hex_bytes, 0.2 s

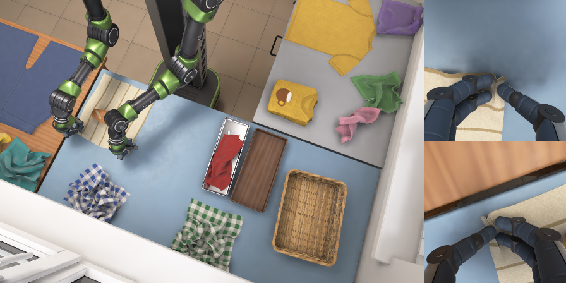R -630 1254 352, 0 100 0, 58 0 82, 0, tips 0 -7 141, 12 8 144, -12 7 144. L -388 1252 258, 0 100 0, -29 0 -96, 5, tips 0 11 143, 12 -11 145, -12 -11 145. Base. Camera 1268, 1 97 23, 100 -1 0

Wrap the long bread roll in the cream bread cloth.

7FD807801800800800FFF8007FB81A8008038118008088117FC7FF7F5800800800FFF8007EA80380081D7FD80081B7FE800800800
